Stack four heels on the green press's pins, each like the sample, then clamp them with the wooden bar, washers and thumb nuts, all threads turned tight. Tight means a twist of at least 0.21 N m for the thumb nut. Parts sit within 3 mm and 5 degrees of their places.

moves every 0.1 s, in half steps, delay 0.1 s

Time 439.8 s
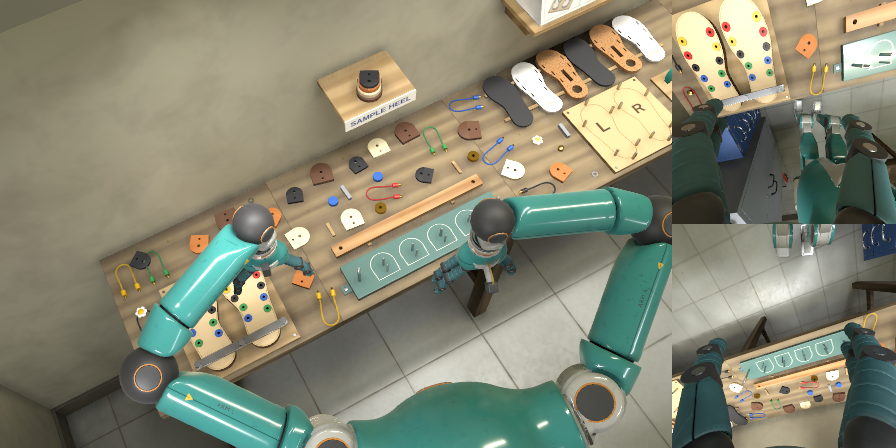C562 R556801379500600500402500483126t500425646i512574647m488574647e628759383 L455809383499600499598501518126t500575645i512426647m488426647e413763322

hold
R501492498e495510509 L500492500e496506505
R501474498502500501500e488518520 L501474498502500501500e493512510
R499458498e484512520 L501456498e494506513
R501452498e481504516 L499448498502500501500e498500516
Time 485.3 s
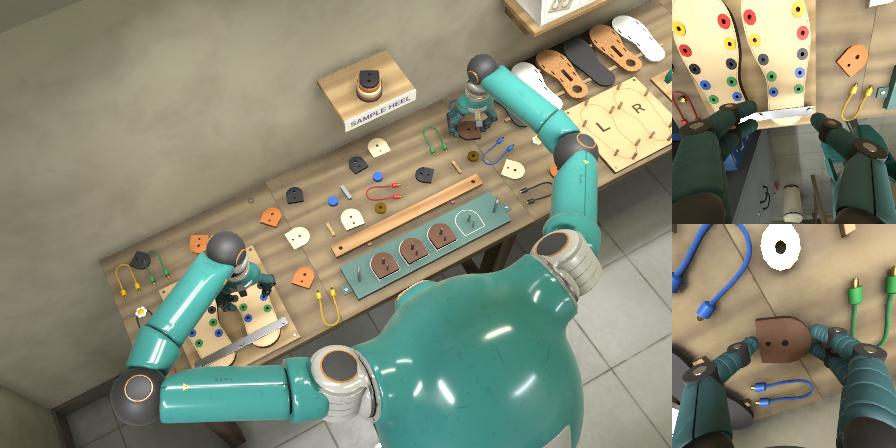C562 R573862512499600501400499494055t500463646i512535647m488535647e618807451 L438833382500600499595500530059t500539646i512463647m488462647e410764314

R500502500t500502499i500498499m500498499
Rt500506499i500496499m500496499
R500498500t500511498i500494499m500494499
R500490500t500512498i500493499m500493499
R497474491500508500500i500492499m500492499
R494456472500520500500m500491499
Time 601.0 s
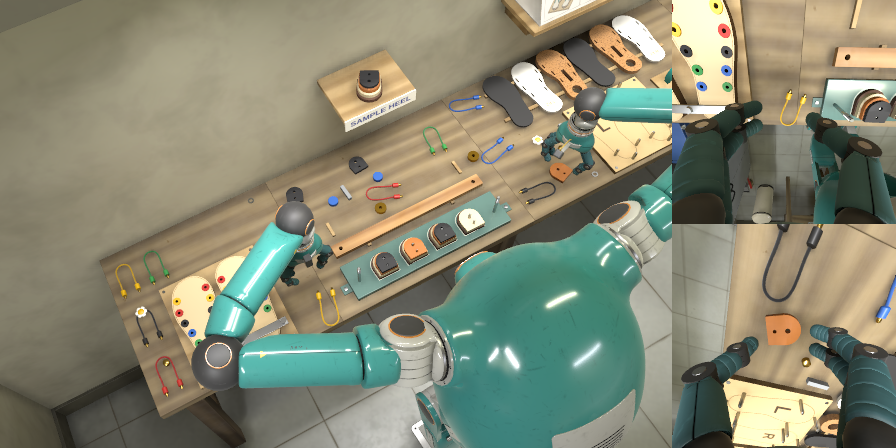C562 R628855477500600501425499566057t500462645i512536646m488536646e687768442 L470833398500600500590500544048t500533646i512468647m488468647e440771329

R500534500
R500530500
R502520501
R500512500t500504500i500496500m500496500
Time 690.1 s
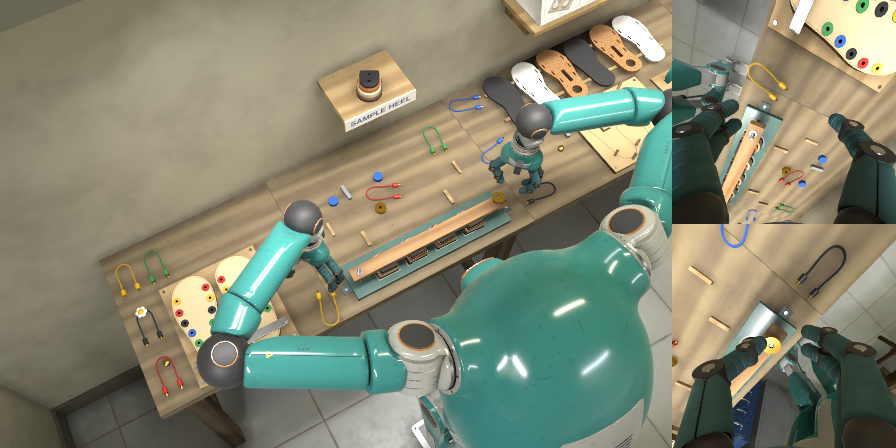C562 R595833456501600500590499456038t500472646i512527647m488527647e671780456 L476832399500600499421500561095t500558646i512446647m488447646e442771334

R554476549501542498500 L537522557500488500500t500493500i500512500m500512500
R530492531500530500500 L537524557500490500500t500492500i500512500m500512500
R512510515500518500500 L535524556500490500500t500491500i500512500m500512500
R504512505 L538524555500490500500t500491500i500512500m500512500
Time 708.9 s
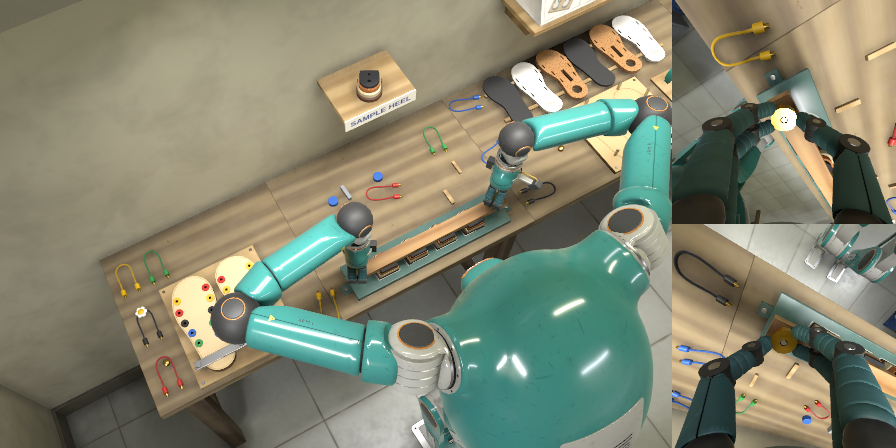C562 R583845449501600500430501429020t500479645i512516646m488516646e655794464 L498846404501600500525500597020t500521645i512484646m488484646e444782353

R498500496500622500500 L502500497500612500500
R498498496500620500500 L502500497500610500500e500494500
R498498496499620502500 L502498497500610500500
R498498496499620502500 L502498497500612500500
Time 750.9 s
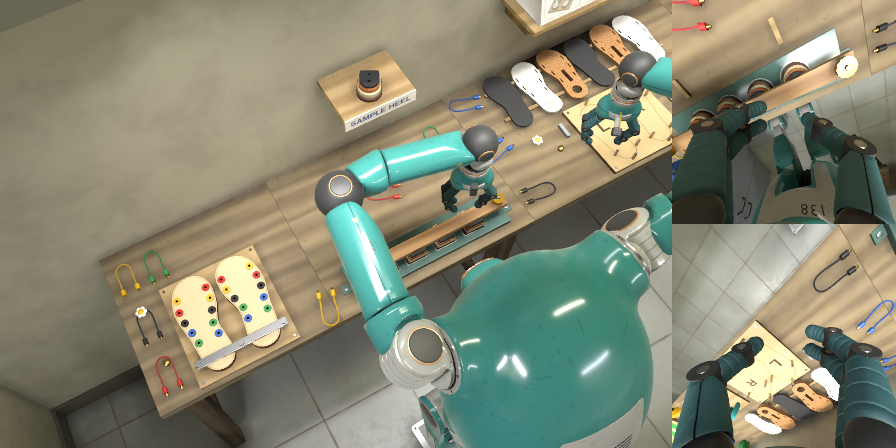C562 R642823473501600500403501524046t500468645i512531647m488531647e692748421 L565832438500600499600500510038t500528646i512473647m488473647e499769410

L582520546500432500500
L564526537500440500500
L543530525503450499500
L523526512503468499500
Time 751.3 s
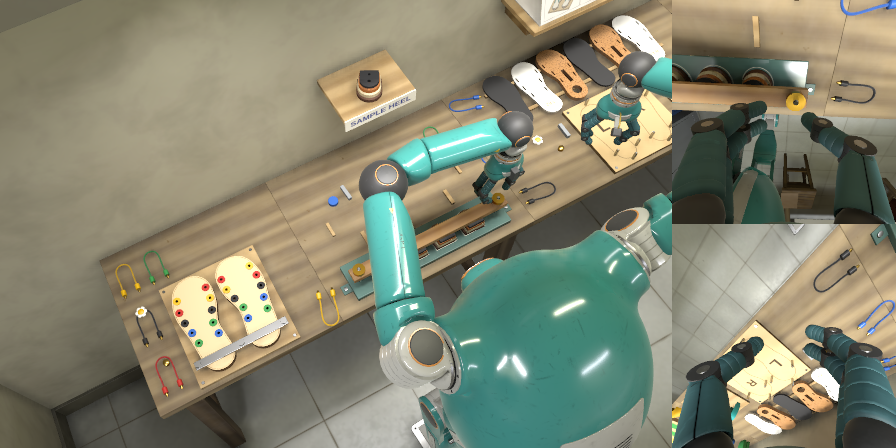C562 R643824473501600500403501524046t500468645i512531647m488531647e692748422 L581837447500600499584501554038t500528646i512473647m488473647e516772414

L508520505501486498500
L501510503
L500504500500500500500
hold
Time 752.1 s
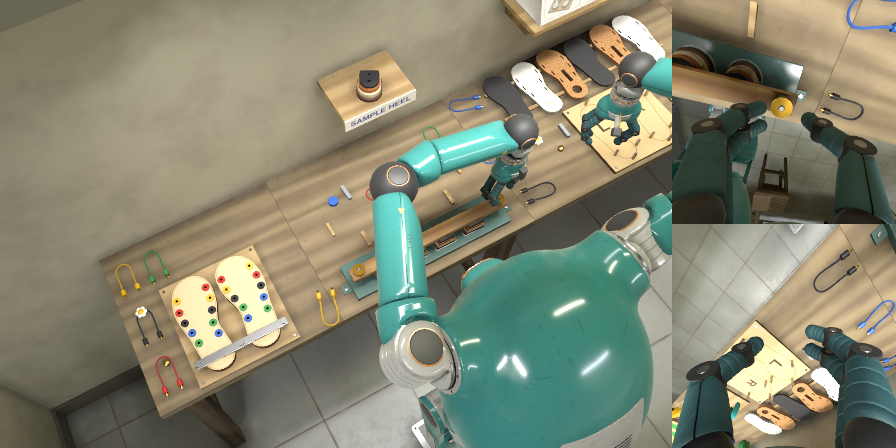C562 R642824473501600500403501524046t500468645i512531647m488531647e692748422 L583841448500600500578500563038t500528646i512473647m488473647e517774414

L496526500
L497526501
L500522500
L502514501t500496500i500505500m500505500
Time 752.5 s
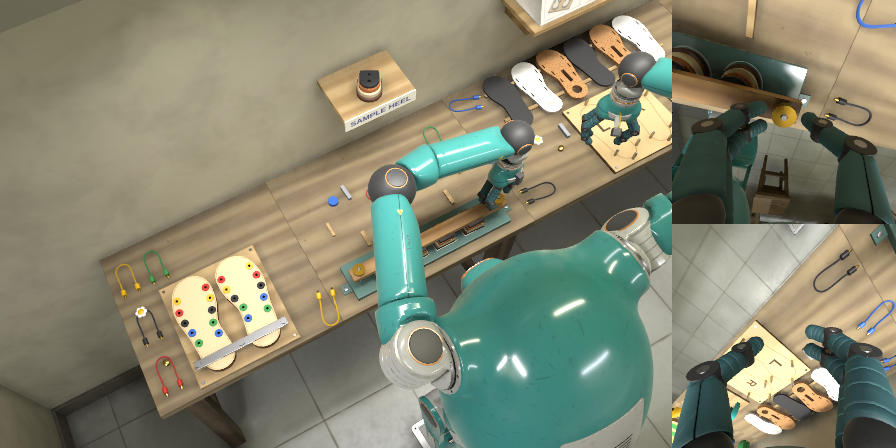C562 R642824473501600500403501524046t500468645i512531647m488531647e692748422 L582847448500600499578500563038t500528646i512473647m488473647e516777415

L500508500t500495500
Lt500495500i500506500m500505500
Lt500495500i500506500m500505500
Lt500495500i500506500m500505500
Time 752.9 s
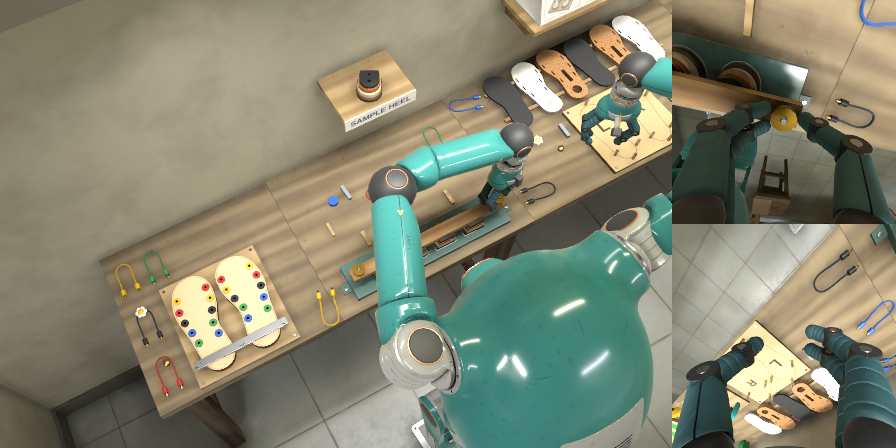C562 R642824473501600500403501524046t500468645i512531647m488531647e692748422 L582848448500600499578500563027t500523646i512479647m488479647e516777415

Lt500498500i500506500m500505500
L500500500t500500499i500506500m500506500
Lt500498499i500501499m500501499
Lt500489496i500506497m500507497
Lt500480493i500512495m500513495
Lt500475489i500517493m500518493
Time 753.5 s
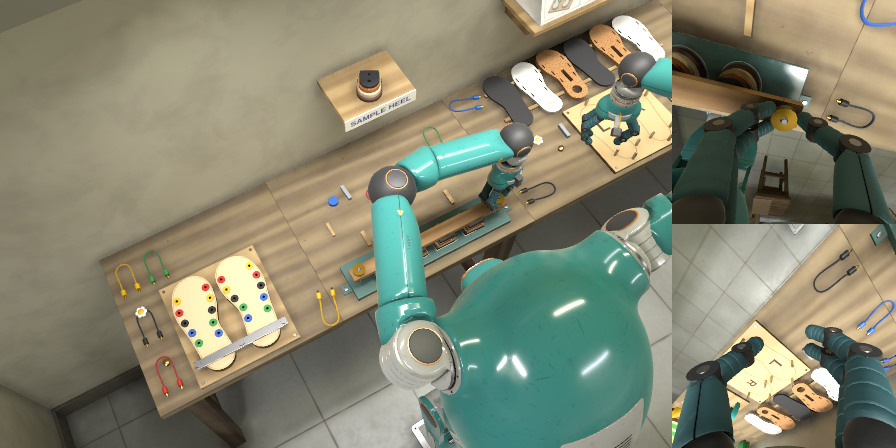C562 R642824473501600500403501524046t500468645i512531647m488531647e692748422 L582848448500600499578500563021t500521645i512484646m488482647e516777415

L500500500i500517493
Lt500477490m500518493
L500500500500508500500
L500500500500542500500
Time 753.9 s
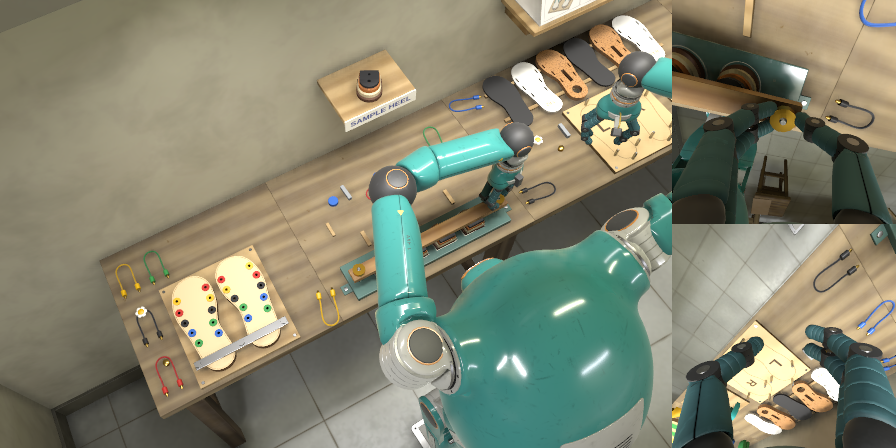C562 R642824473501600500403501524046t500468645i512531647m488531647e692748422 L582848448500600499579500561019t500519645i512484646m488482646e516777415

L498500499501574498500
L499500497501556498500
L500500496500522500500i500513495m500519493
hold
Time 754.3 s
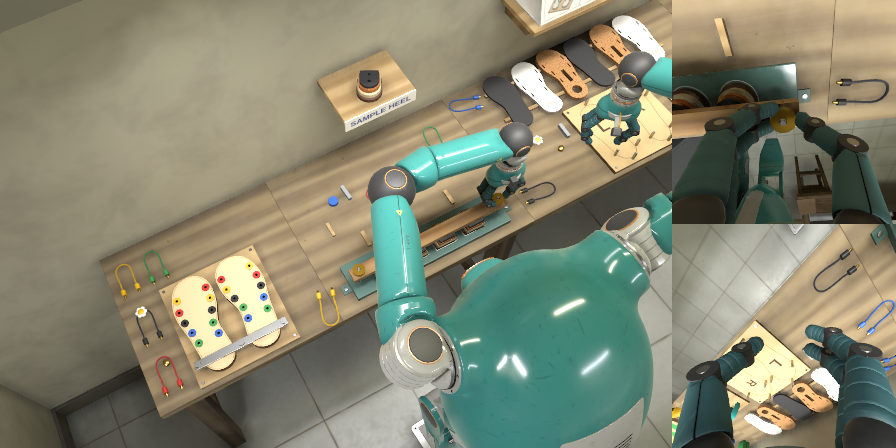C562 R643824474501600500403501524046t500468645i512531647m488531647e692748422 L582848448501600500595499530018t500520645i512486646m488483646e516778415

hold
L498500499500544500500
L498500499500578500500
L499500502500556500500
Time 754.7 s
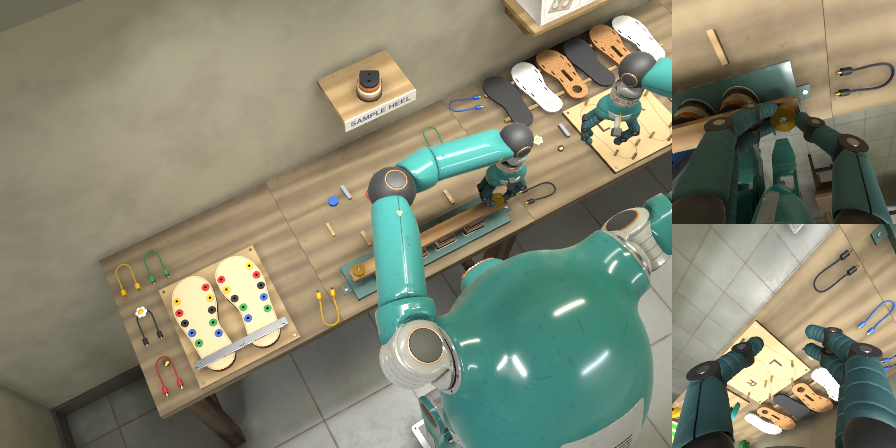C562 R643824473501600500403501524046t500468645i512531647m488531647e692748422 L583848448500600499600500501018t500520645i512484646m488485646e516778415

L498500503500522500500i500517493m500514494
hold
hold
hold
Lt500488496i500510497m500507498
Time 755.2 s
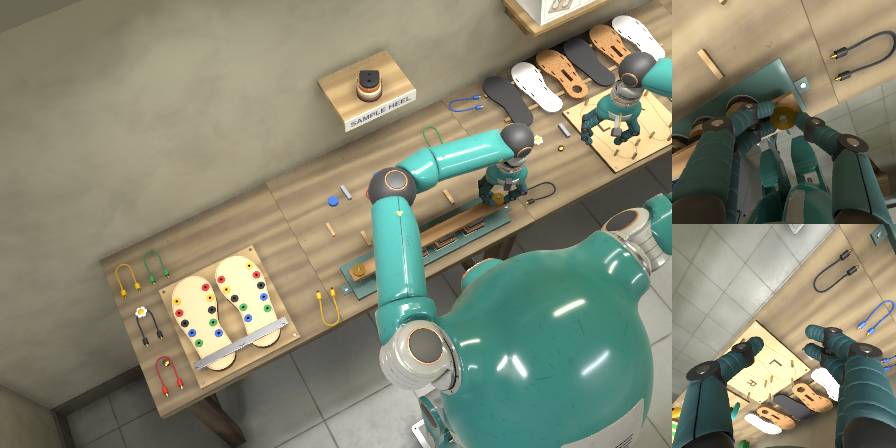C562 R642824473501600500403501524046t500468645i512531647m488531647e692748422 L583848447500600499600500492020t500521646i512482647m488485646e516779415

Lt500499500i500501500m500501500
Lt500501500i500499500m500498500
Lt500502500i500497500m500497500
Lt500503500i500496500m500496500
Lt500507500i500491500m500490500
Lt500511499i500490500m500486499
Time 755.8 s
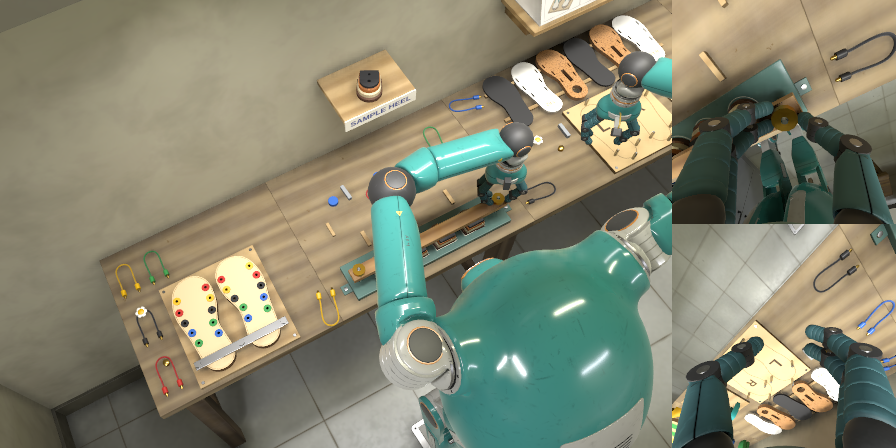C562 R642824474501600500403501524046t500468645i512531647m488531647e692748422 L582848448500600499600500491029t500525646i512478647m488480647e516779415

Lt500507500m500490500
Lt500503500
Lt500499500
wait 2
L500490500
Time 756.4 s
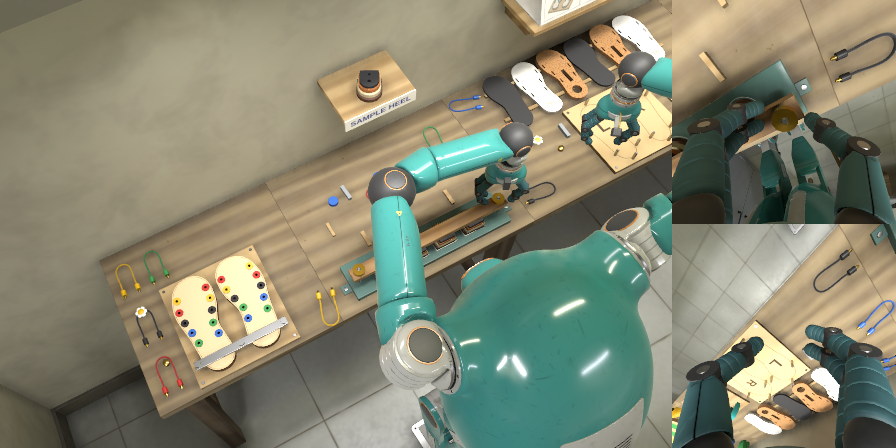C562 R642824473501600500403501524046t500468645i512531647m488531647e692748422 L582848448500600499600500492044t500531646i512470647m488470647e516779415

L498476499
L484452488500498500500
L462436473500496500500
L434442455500488500500
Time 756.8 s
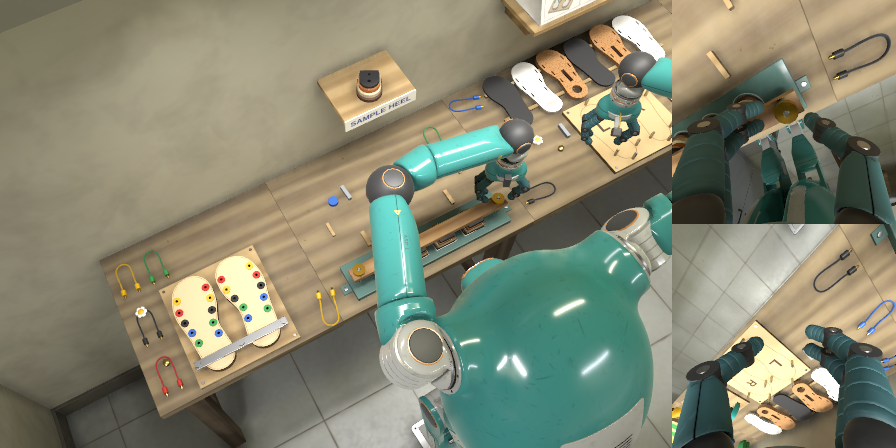C562 R643824474501600500403501524046t500468645i512531647m488531647e692748422 L580840446500600499600500493044t500531645i512470647m488470647e511773414

L408460439500480500500
L398472432500476500500e388468459
L396476433499476502500
L395478435497476501500
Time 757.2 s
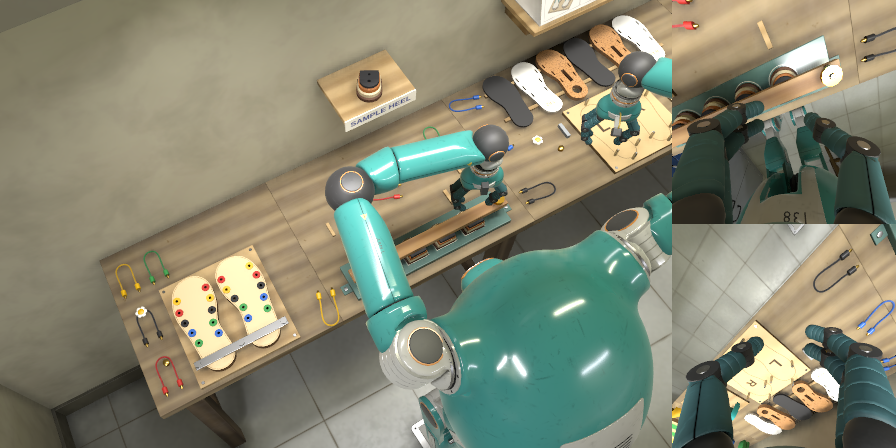C562 R642824473501600500403501524046t500468645i512531647m488531647e692748421 L560832433501600501600499507044t500531645i512470647m488470647e487766405

L395478435497476501500
L393476434499474502500
L395474435499474502500
L395476437497474501500e416478398
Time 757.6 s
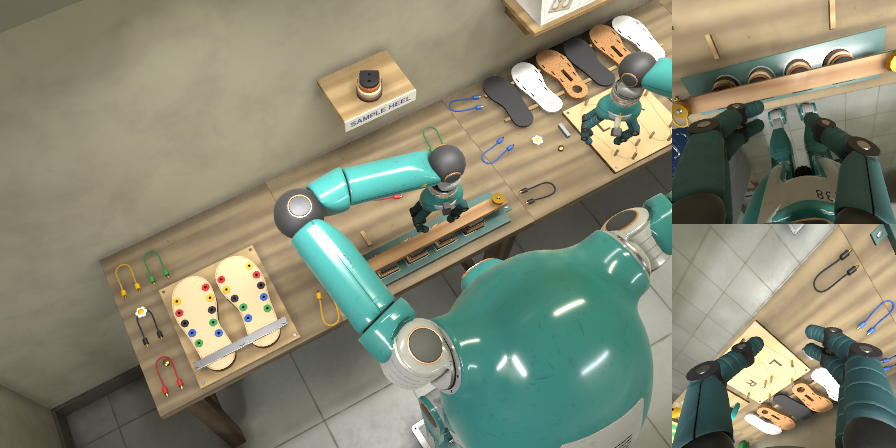C562 R642824473501600500403501524046t500468645i512531647m488531647e692748421 L537826419500600501597500526044t500531645i512470647m488470647e465762388

L399478440497474501500
L412484448500476500500
L429496459497480501500
L454506475497484501500
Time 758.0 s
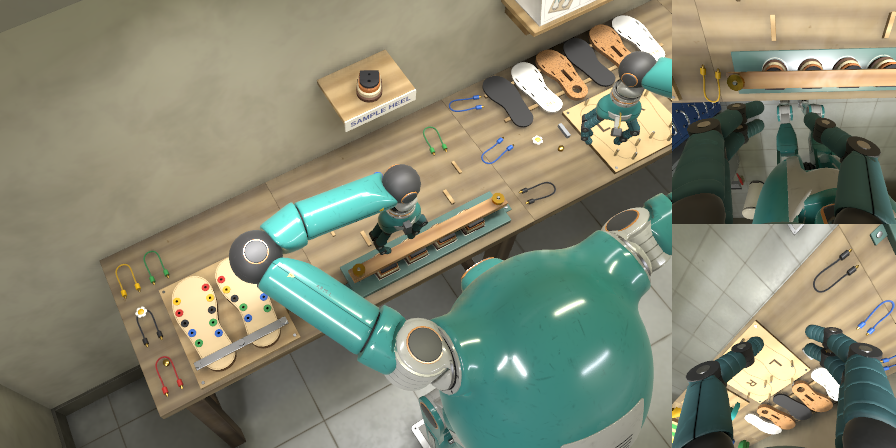C562 R642824473501600500403501524046t500468645i512531647m488531647e692748422 L516822407501600500590499543044t500531645i512470647m488470647e451760366

L479512489499490502500
hold
L500502500500498500500
hold
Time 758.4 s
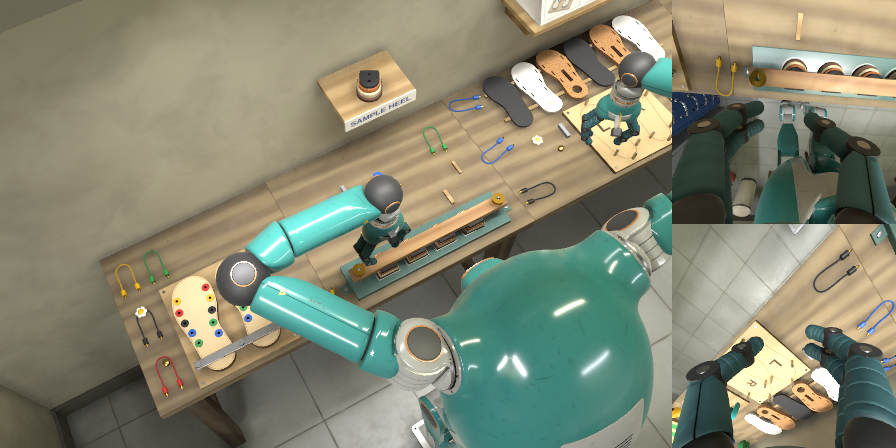C562 R642824473501600500403501524046t500468645i512531647m488531647e692748422 L512824404500600500587500549044t500531645i512470647m488470647e450761362

hold
hold
hold
hold
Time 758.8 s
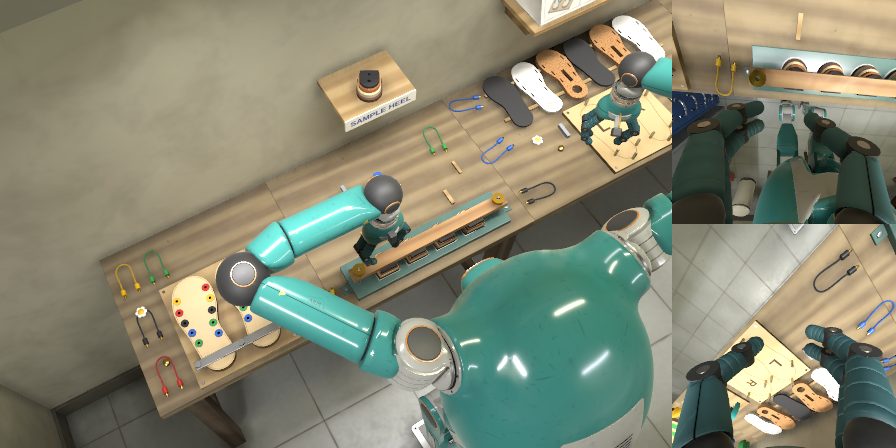C562 R642824473501600500403501524046t500468645i512531647m488531647e692748422 L512824404500600500587500550044t500531645i512470647m488470647e450761362

hold
hold
hold
hold
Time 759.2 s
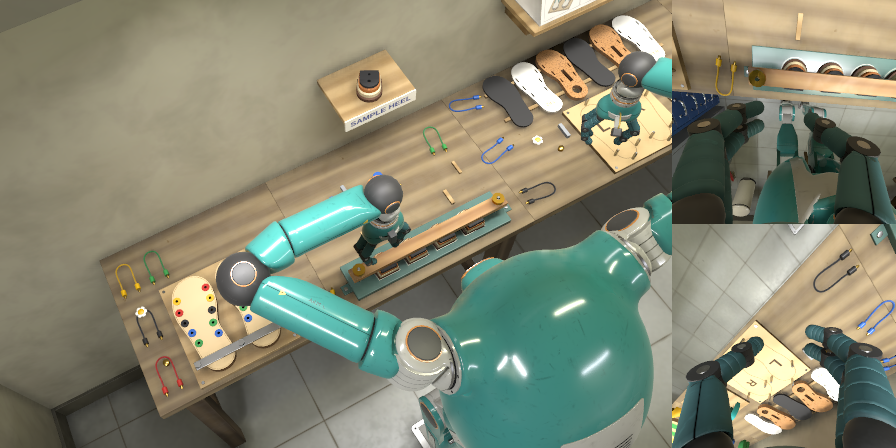C562 R642824473501600500403501524046t500468645i512531647m488531647e692748422 L512824404500600500587500550044t500531645i512470647m488470647e450761363

done
